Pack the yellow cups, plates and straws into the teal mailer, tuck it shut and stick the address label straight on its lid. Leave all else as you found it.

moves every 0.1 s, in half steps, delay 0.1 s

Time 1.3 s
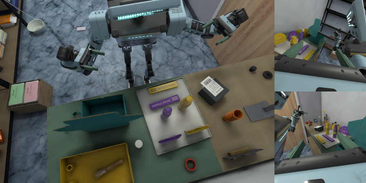C568 R442665365598507480482482403110e389736398 L594652394416507446446489583110e631715463

hold
R500496500e493494505 L500496500
R500486502e480482514 L500486502e499490494
R498472502e475466521 L498472502e498480490
R498460502498500500500e475452521 L498460502498500500500e498468488
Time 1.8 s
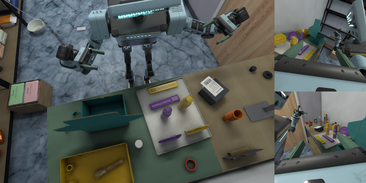C568 R442662366598507480482482403110e385732400 L594648394416506446446489583110e631712461

R500448500e474442517 L500450502e500456490
R500444502e474438513 L500444502e503450491
R500448502e482444513 L500448500e501452494
R500452502e488448514 L500452500e499454496
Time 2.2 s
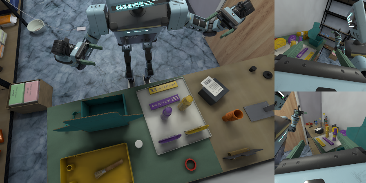C568 R442650366598507480482481404110e380719403 L594637395416506446446490583110e632702460

R500454500498500498500e493450516 L500456502498500500500e498456498
R500456500e495452515 L500454502e498456500
R500458502e495452515 L500458500e498458500
R498458502e495450515 L498458500e498458500
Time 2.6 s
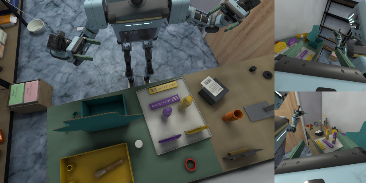C568 R442640366598506480482480404110e379709406 L594627395416505446446491583110e631693460

R498460502e497452515 L498460502e496460501
R500462500e497452517 L500462502e494460503
R500460500e495450519 L500460500e494456503
R500462500e496450521 L500462500e495458505
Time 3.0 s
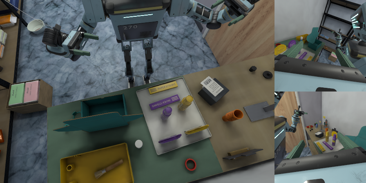C568 R442631367598506480482480404110e378698410 L594618396416505446446491583110e630684460

R502466498e494450525 L500466498e493458507
R501478496502500502500e497456531 L501478494502500500500e490464510
R501490496504500501500e495468529 L501490492504500499500e491476508
R501504494e491486520 L501504492
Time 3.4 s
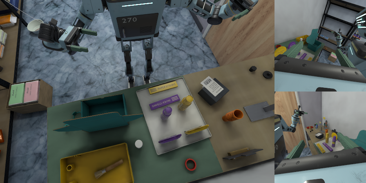C568 R442626366598506480482481404110e377689416 L594612395416506446446490583110e628676462

hold
L500498500500500500500
hold
hold
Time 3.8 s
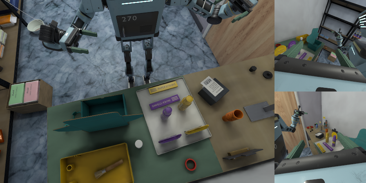C568 R442627365598507480482482403110e376689416 L594613394416507446446489583110e628676462

hold
L500498498
L499498496
R500500500 L497500492500502498500
L494500487501502496500
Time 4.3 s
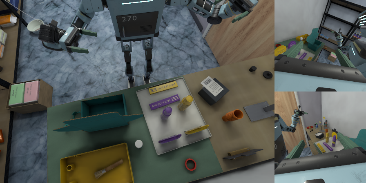C568 R442627365598507480482482403110e376689416 L594613393416507446446489583110e629676461

L493502481503502495500e506488487
L492504477503502495500e503488481
L491506473503504493500e505486481
L491506469503504491500e507478483
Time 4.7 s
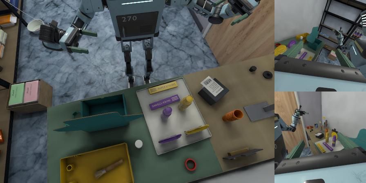C568 R442627365598507480482482403110e376689416 L592614389415511448447489584110e630673458

L490510465505504491500e507478483
L490508463505502491500e507476483
L489514461506502489500e507476483
L491518461506502487500
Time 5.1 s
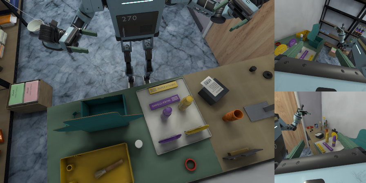C568 R442627365598507480482481403110e376689417 L590616382415517450448490585110e631669455

L493518459506500487500
L495522458508500486500
L499524460507498484500e508466486
L505530459507498483500e508462490
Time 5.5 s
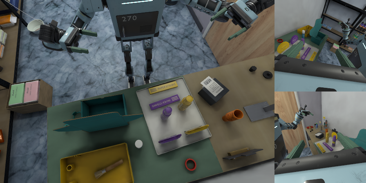C568 R442627365598507480482482403110e376689417 L589621372417530453448491585110e633661450

L512532461509496482500e509462492
L516534463509496482500e509464494
L522538466509494480500e508464497
L527536471509492480500e506464501
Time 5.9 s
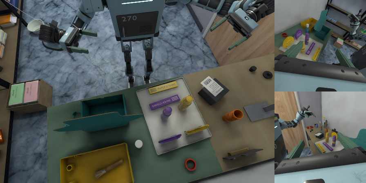C568 R442627365598507480482482403110e376689416 L591628365422542453445492583110e634655449

L534536474509492480500e507464505
L543544476511490482500e507468505
L548542482511490482500e506470509
L552538487509490482500e506470511
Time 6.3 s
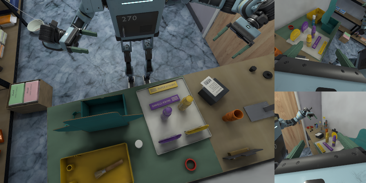C568 R442627365598507480482482403110e376689416 L600638358434558452438494579110e636646450

L555540490509490482500e504474513
L558542496511488484500e504478513
L559534500509488484500e504476513
L560538504510490486500e504482513
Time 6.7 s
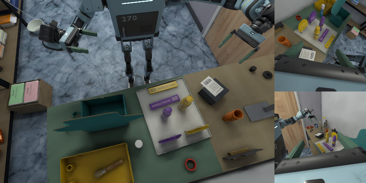C568 R442627365598507480482481403110e376689417 L612646357445569452432497573110e637641452

L556532506508490486500e503486516
L555530511508490488500e503486516
L551528511506490491500e502488514
L547528512506492491500e502492512
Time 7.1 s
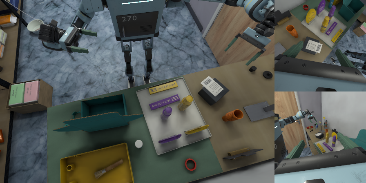C568 R442627365598507480482481403110e376689417 L624654358455576453426499568110e638638455

L543522513506492491500e502492512
L537520512507494493500e501494508
L530516511505494495500e501496508
L524512510503496495500e501496508
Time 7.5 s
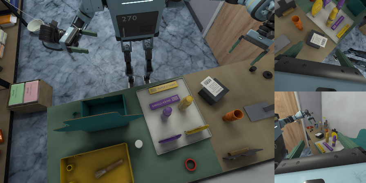C568 R442627365598507480482482403110e376689416 L633659361462581455423500564110e638636458

L517510507502498498500
L509506503502498500500
L504500501
L500500500
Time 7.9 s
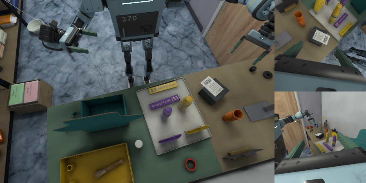C568 R442627365598507480482481403110e376689416 L636660362464582455422500562110e638636458

hold
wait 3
R504498499
R508498501500498502500
R514496502500496502500
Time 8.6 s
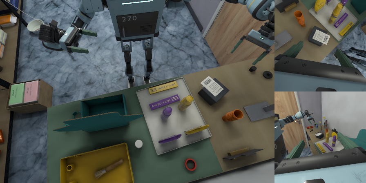C568 R443627365598507480482482403110e376688416 L636660362464582455422500562110e638636458

R520496500499494504500e496484489
R524496500499492504500e494480487
R529496501499492504500e493478483
R533498500499492506500e493476481
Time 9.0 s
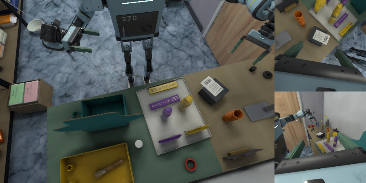C568 R447626365598510485487481403110e375684413 L636660362464582455422500562110e638636458

R537498502499492508500e492470479
R537498502499490508500e492468479
R539502501500490510500e492466477
R539504501500492510500e490462477
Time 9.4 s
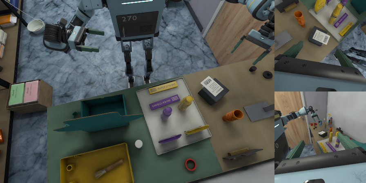C568 R455626365598516492495480402110e373677408 L636660362464582455422500562110e638636458

R539506501500492510500e489460482
R537510502502492512500e489456482
R534512498502494514500e489452484
R532520496502496514500e487454486
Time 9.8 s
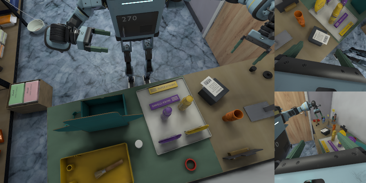C568 R464627365597524498502481402110e371668404 L636660362464582455422500562110e638636458

R528522495502498514500e486452490
R521526492503498516500e486452492
R514524489502500514500e485448497
R510530486504504513500e484452501
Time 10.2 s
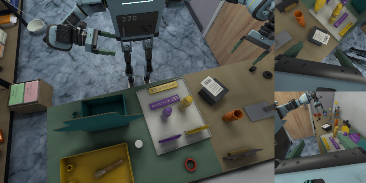C568 R469632364594535500506483402110e368657402 L636660362464582455422500562110e638636458

R503534485505506515500e484452503
R497532482504506513500e483452507
R490534479506508513500e484456511
R484534476506510513500e484458513
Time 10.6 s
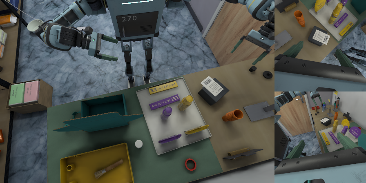C568 R469639360590544498503488401110e365648403 L636660362464582455422500562110e638636458

R479534475506512511500e482460515
R475536476506514509500e483466517
R471532475506514509500e483470519
R465528476503514508500e485470521
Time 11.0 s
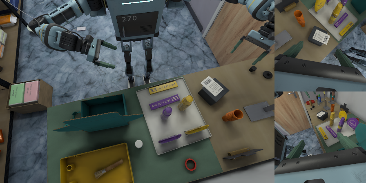C568 R464647355586551492495492400110e361640407 L636661362464582455422500562110e638636458

R463530476503514508500e486474523
R464530478505514505500e486478523
R464524480505514505500e486480523
R462526482505514503500e489484520
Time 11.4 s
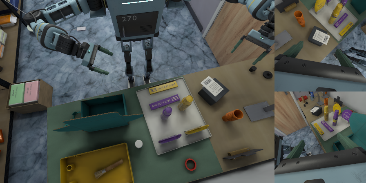C568 R457653350582555485485495401110e358635412 L636660362464582455422500562110e638636458

R464520482505514503500e489488520
R467520484504512501500e491490518
R469520487502510502500e491492518
R472516489502510502500e493494516
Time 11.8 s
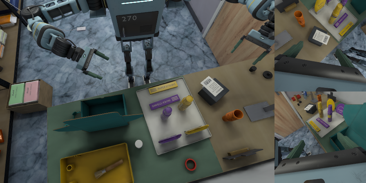C568 R449658346580556479475498403110e356633416 L636660362464582455422500562110e638636458

R478512492502508502500e494498511
R481512493502506502500e494498511
R485510495502506500500e495498509
R489502496e497496507
